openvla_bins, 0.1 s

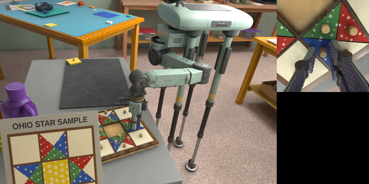R -16 154 1069, -7 84 53, 25 -50 83, 24. Base. Camera 750, 7 -84 -53

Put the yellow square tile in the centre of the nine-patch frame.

127 122 127 128 128 128 52 128 128 128
